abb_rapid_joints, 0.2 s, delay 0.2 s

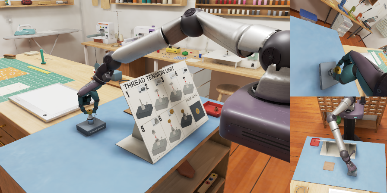R joints 21 83 54 59 -38 32 -38, 722 124 94, -1 -1 -100, 64 77 -1, 12, tips 17 26 125, 16 62 125, 6 44 70, -10 40 62, -21 39 56. Torso joints 855. Base. Camera -51 661 546, 60 -70 -39, -76 -65 -1
MoveAbsJ [20.9,82.6,53.6,58.5,-38.3,32.1,-38.1], vmax, fine, tool0;
g_MoveTo 11.6;
Set_thumb [16.6,26.4,124.6];
Set_index [16.2,62.4,125.4];
Set_middle [6.2,43.6,69.6];
Set_ring [-9.7,40.1,61.8];
Set_little [-20.5,38.9,55.7];
Set_torso [855.1];
Set_base [0.0,0.0,0.0];

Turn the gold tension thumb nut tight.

MoveAbsJ [-4.4,65.7,7.6,70.9,-29.3,7.9,22.6], vmax, fine, tool0;
g_MoveTo 0.0;
Set_thumb [18.0,44.1,119.5];
Set_index [17.9,47.6,120.2];
Set_middle [6.3,43.6,65.7];
Set_ring [-9.6,40.5,57.6];
Set_little [-20.4,38.9,52.9];
Set_base [0.0,0.1,0.0];
